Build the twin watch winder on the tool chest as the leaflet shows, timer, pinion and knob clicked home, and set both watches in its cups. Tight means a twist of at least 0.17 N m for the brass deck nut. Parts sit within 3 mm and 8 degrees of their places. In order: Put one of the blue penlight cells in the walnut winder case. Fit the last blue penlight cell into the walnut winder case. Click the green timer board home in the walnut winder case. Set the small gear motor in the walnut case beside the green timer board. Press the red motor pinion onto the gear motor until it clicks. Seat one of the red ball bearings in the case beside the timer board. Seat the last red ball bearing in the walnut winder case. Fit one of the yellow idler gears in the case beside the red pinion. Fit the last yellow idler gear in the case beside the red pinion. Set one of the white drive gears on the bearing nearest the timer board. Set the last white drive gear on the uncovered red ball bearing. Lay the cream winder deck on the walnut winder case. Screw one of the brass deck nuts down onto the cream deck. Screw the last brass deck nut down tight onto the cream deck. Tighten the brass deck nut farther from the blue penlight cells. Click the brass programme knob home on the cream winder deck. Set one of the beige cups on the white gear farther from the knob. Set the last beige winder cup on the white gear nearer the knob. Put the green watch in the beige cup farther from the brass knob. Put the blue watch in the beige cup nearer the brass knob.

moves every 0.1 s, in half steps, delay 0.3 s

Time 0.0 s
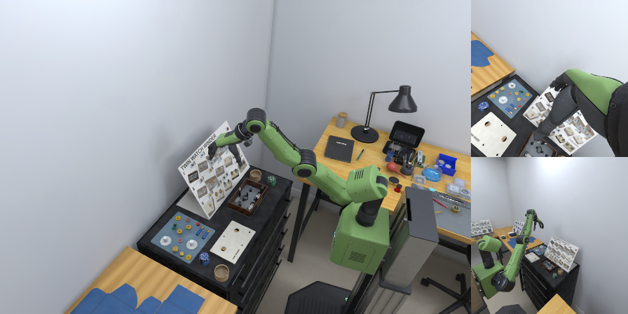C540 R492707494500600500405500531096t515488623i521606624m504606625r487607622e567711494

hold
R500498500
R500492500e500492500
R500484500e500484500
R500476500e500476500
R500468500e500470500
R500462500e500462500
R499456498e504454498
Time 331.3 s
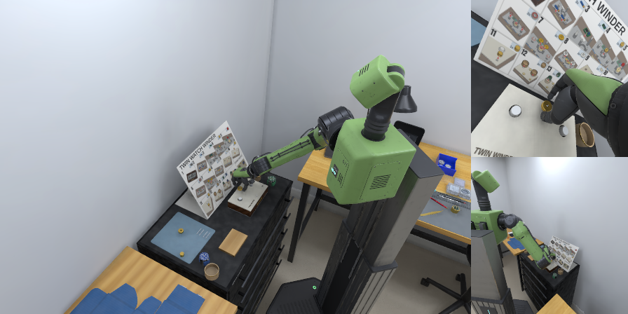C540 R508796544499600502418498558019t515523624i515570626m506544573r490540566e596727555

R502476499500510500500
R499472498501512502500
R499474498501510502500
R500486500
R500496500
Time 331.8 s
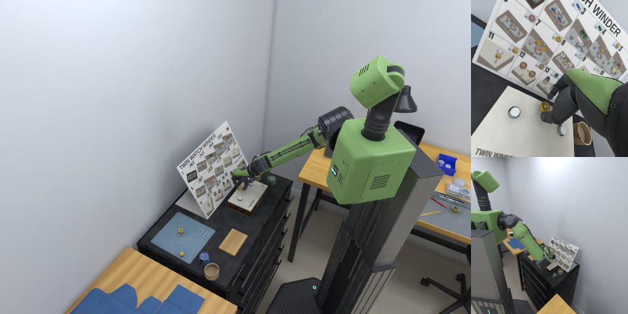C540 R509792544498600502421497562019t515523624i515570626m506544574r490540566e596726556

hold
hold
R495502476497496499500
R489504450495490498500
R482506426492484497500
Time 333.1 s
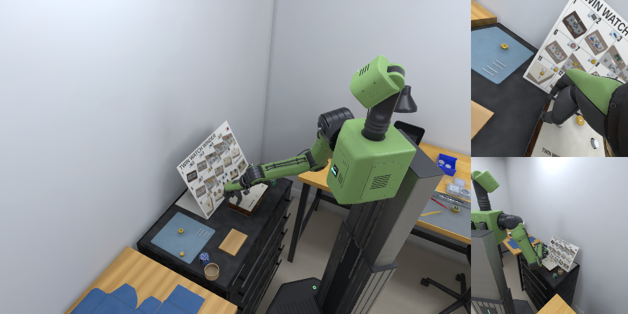C540 R498793516502600493411505545019t515523624i515570626m506544574r490540566e590742533

R416508449502480499500
R409506454503480501500
R407506459503480503500
R405504464505482502500
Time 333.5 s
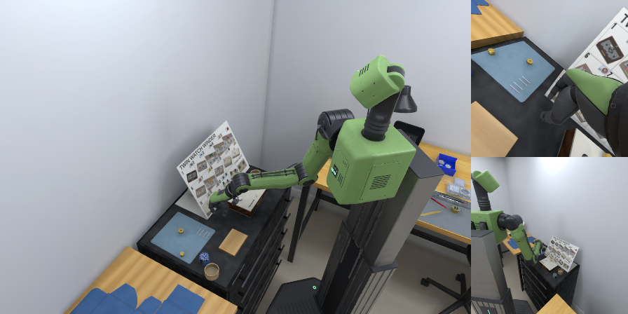C540 R482795501504600493404506529019t515523624i515570626m506544574r490540566e576747517

R404502469505482502500
R406504472504482505500
R411508475505484507500
R431514482503488507500
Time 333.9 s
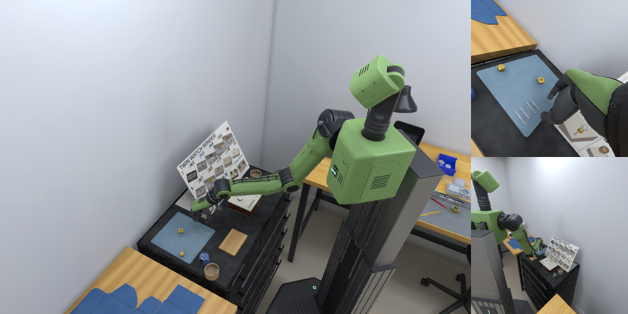C540 R460796491505600497401505513019t515523624i515570626m506544574r490540566e551742503

R455518490500492506500
R480516497
hold
hold
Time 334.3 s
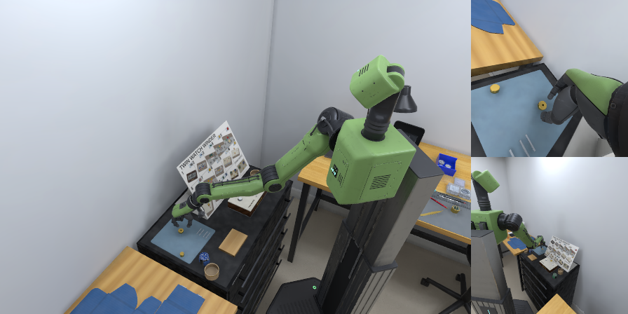C540 R444798486501600500400501503019t515523624i515570626m506544574r490540566e538734498

hold
R500500500500500500500
R500500500
R503508503
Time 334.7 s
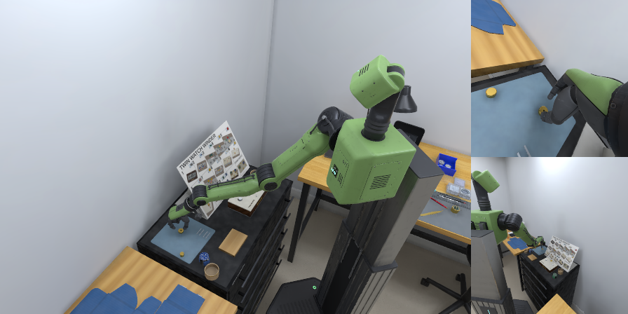C540 R441800486500600500400500502019t515523624i515570626m506544574r490540566e535732497

R505524507
R505534509
R502532506
R501522502
R500510500
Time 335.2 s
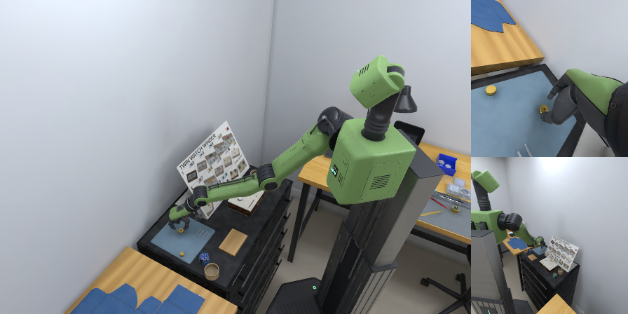C540 R442803487500600500400500502019t515523624i515570626m506544574r490540566e534731497

hold
hold
hold
hold
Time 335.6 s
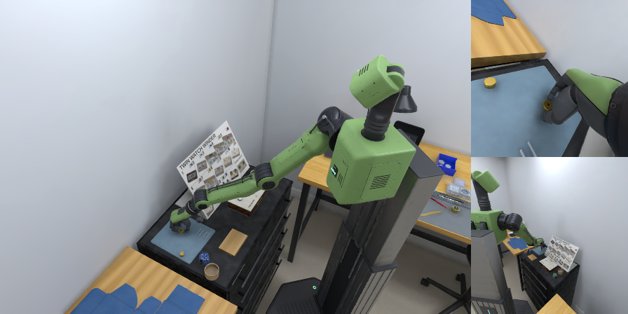C540 R442807487500600500400500502019t515523624i515570626m506544574r490540566e533730496

Rt500505500i500495500
hold
Ri500494500
Rt500504500i500494500
Rt500504500i500494500
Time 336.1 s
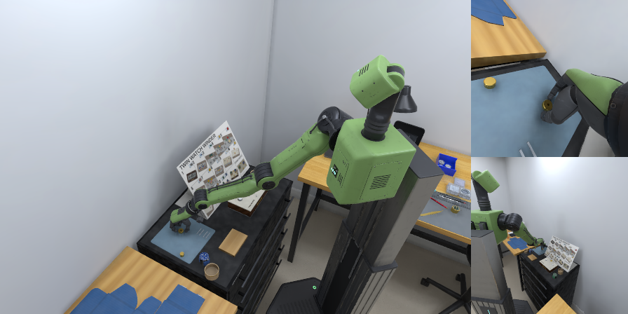C540 R442807487500600500400500502014t515526624i515567626m506544574r490540566e533730496

Rt500499500i500498499
Rt500504499i501494498r500500499
Rt501509498i502491497m500500497r500500497
Rt501513497i501489497
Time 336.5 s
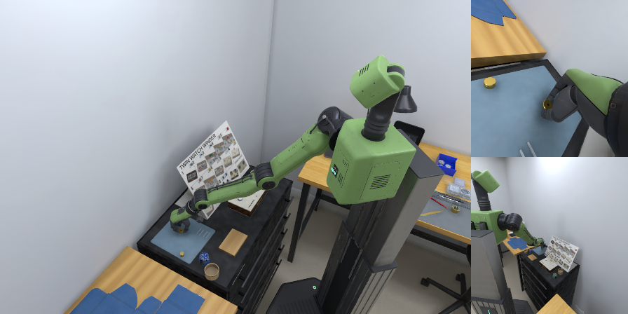C540 R442807487500600500400500502011t515528625i515564626m506544574r490540566e533730496

Ri501490497m500500497r500500497
Rt501512497i501489497m500500497r500500497
Rm500500497
Rm500500497r500500497
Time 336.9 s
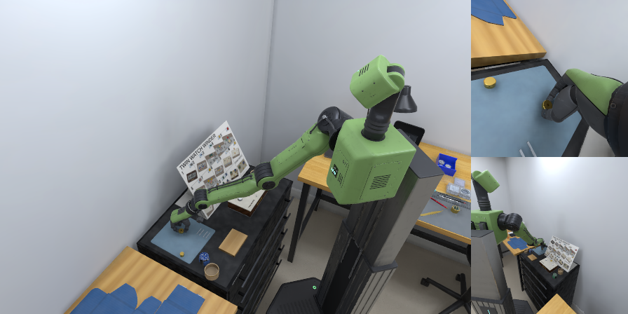C540 R442807487500600500400500502009t515528624i515562625m506544571r490540563e533730496

hold
Rm500500497r500501497
R502490499
R504470500500502500500
R522462507499506498500m500500497r500501498
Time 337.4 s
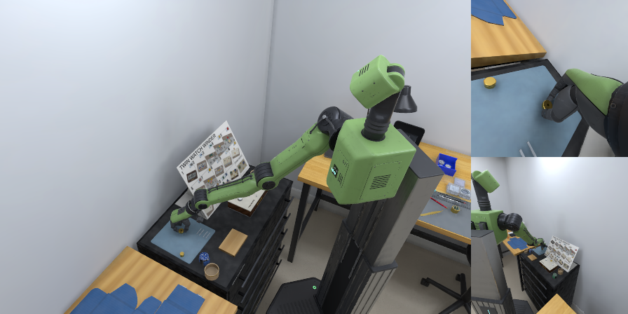C540 R442807487500600500400500502009t515528624i515562625m506544568r490541560e533730496

R552464512496512495500
R577472517493516494500
R593478524492520497500
R601484529490522497500
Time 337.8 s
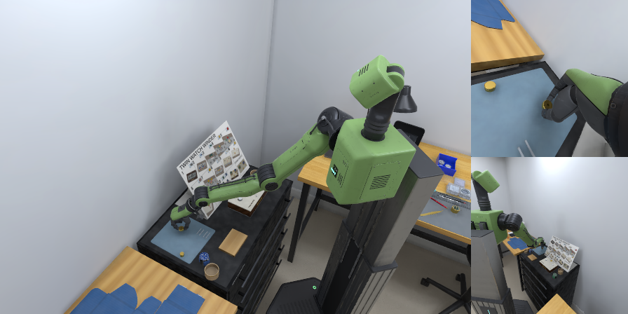C540 R443802488500600500400500504009t515528624i515562625m506544565r490542557e538734498

R603484533491524499500
R601482538491526499500
R597480546492528501500
R592478554494528500500
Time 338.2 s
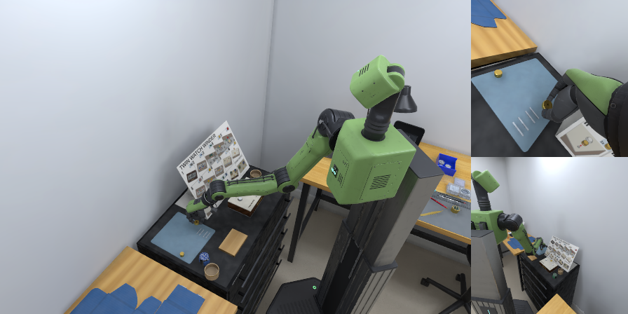C540 R465797493502600493402504520009t515529624i515562625m507544563r490542556e563746509

R584476566496530501500
R571474578497532503500
R556472588500532506500
R541472594504532505500
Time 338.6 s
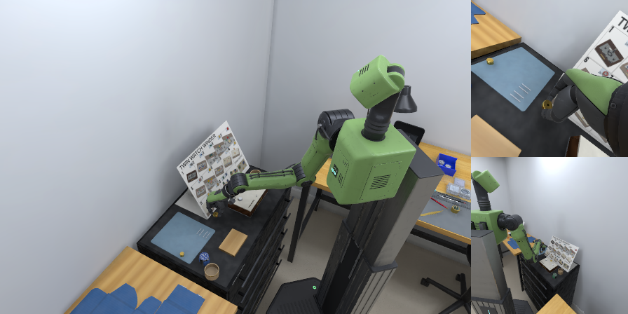C540 R483792502500599488407504536009t515529624i515562625m507544563r490542556e578747519

R528474599507530506500
R518478596507526508500
R508492576505518507500
R503506552504508505500
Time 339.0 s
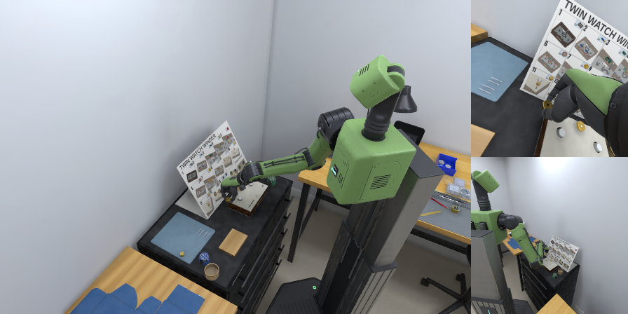C540 R496786523492599490420500559009t515529624i515562625m507544563r490542556e590736543

R502508527503502501500
hold
hold
hold
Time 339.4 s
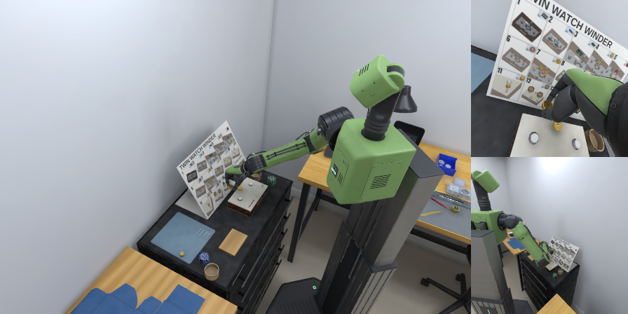C540 R498785537487599494426494567009t515529624i515562625m507544563r490542556e591729553

B500500496
B500500487
B500500473
R501500502 B500500459
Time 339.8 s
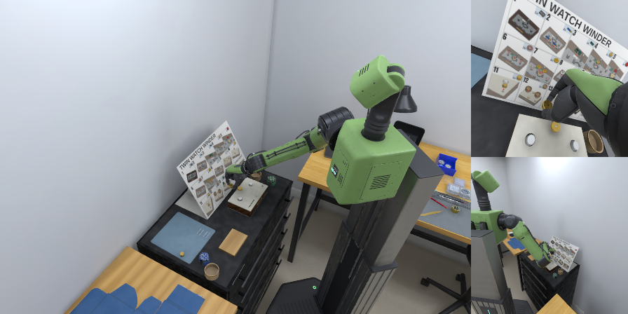C540 R498785537487599494426494568009t515529624i515562625m507544563r490542556e591729553

R503500503 B500500448
B500500439
B500500431
B500500426
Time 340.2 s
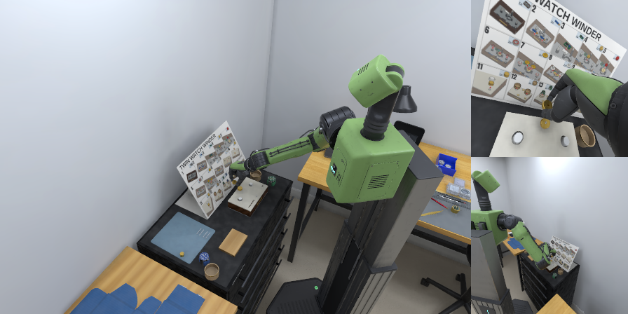C540 R503785546487599495431494573009t515529624i515562625m507544563r490542556e598729554

B500500423
R501498502 B500500423
R501498502500502500500 B500500426
B500500431
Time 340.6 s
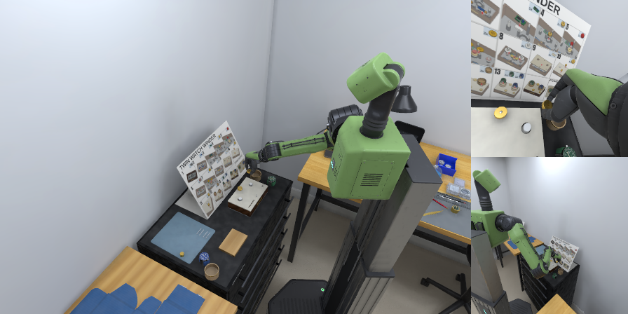C540 R526785569486599498450494586009t515529624i515562625m507544563r490542556e623729556

R499500499500500500500 B500500438
B500500447
R498498499 B500500458
R498498499 B500500471
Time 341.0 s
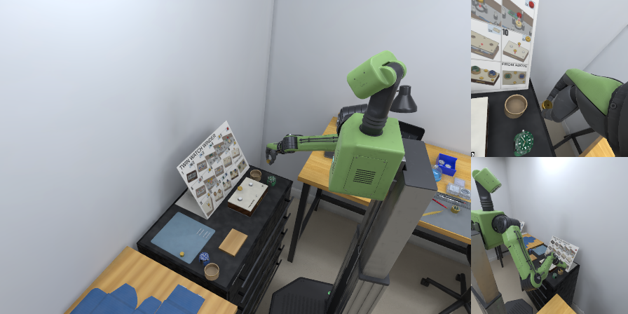C540 R552785586486599501470494595009t515529624i515562625m507544563r490542556e642729552

B500500484
R496500499 B497500495
B489500501
B478500502
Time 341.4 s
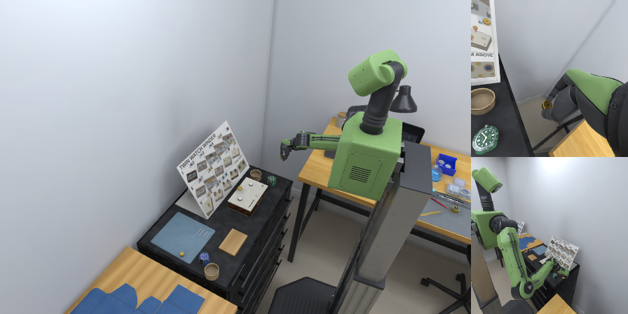C540 R567785592486599503480494598009t515529624i515562625m507544563r490542556e651729549

B466500501
B456500500
B447500501
B441500501
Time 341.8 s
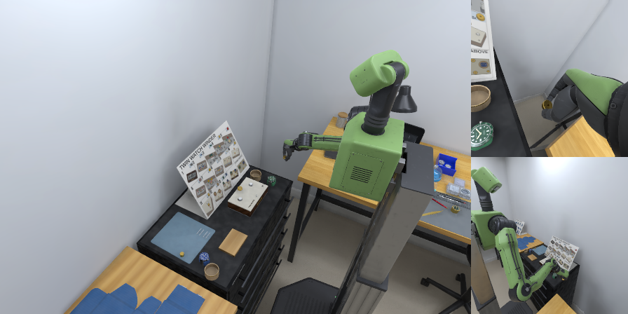C540 R572785590487599503481495598009t515529624i515562625m507544563r490542556e659729546

Rt502512497m500501499r500501499 B436500501
B434500501
B434500501
B435500501
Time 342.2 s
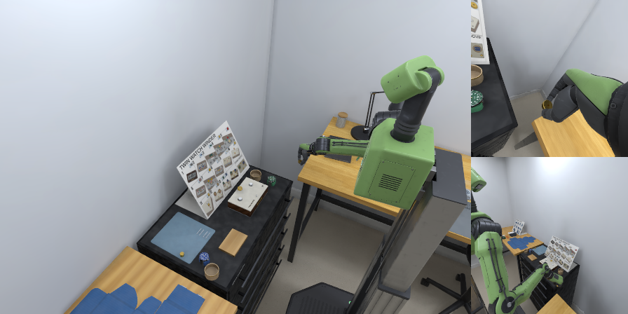C540 R594785580486599503481494598009t515529624i515562625m507544563r490542556e681729536

B440500501
B446500500
B455500500
B464500500
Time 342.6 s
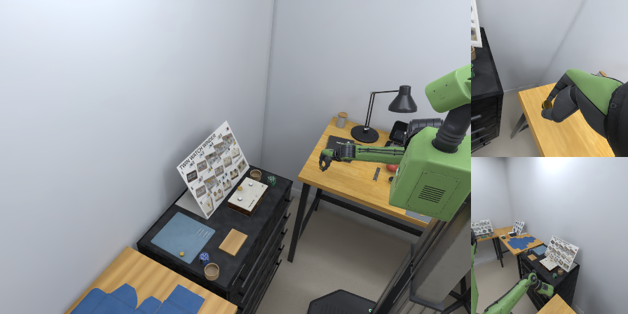C540 R616785570486599503480494598010t515529624i515562625m507545562r490543555e700729528

B475500501
B488500500
B500500504
B511500513
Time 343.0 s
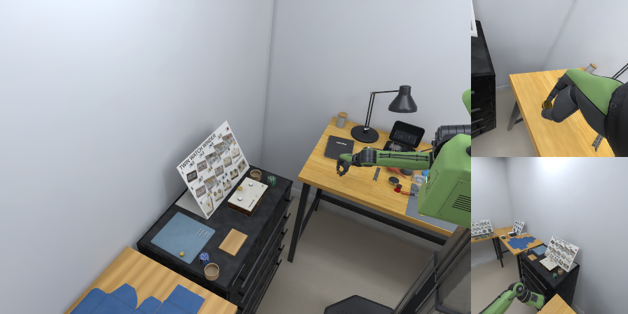C540 R636785562486599503480494598010t515529624i515562625m507545562r490543555e721729519

B521500527
R493502500 B530501540
B539502553
R493500500 B546503562
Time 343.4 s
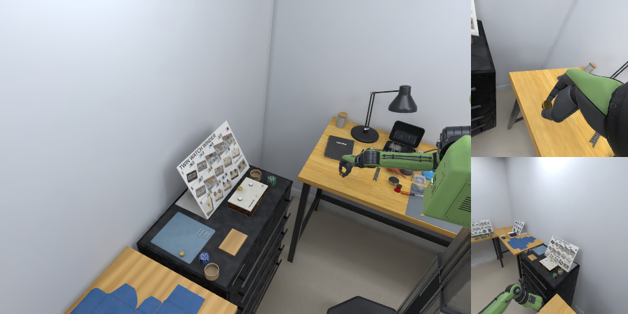C540 R634785561486599503479494598010t515529624i515562625m507545562r490543555e719729520

B552503568
R494500497 B556504573
R496500496500498500500 B558504576
B558504576
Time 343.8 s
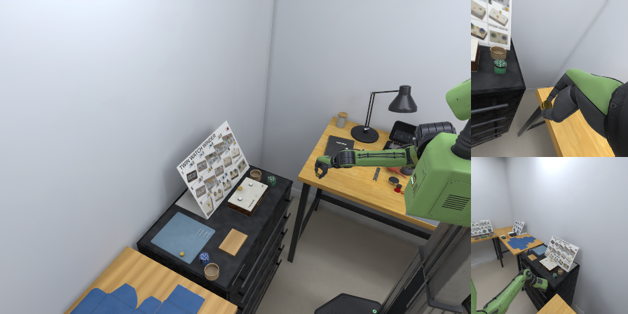C540 R594785556486599500462494592010t515529624i515562625m507545562r490543555e679729531

B555504572
R503498498 B551503567
B546503559
B538502550
